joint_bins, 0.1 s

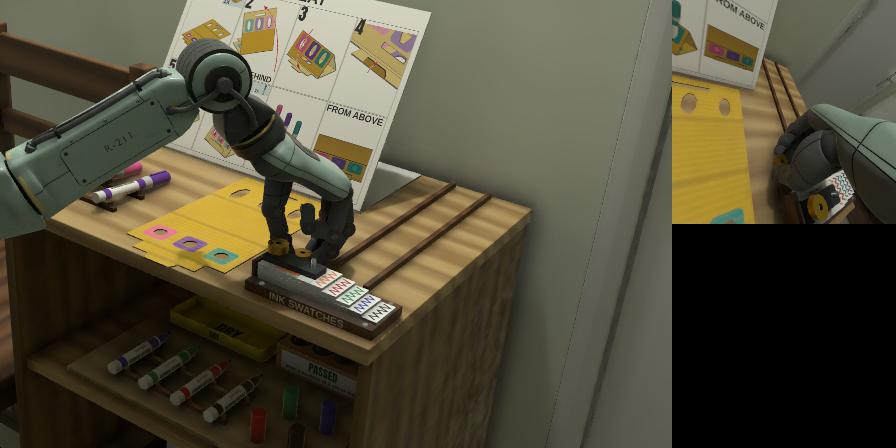R joints 19 6 113 -4 -82 6, 574 -163 19, 0 0 -100, 90 -43 0, 15, tips 19 38 149, 31 72 150, 8 72 150, -13 48 73. Torso joints 583. Camera -122 -898 537, 65 63 -43, 73 -68 9

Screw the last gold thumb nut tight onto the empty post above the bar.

128 129 129 128 126 128 1 128 128 128 128 128 128 128 128 128 128 129 127 128
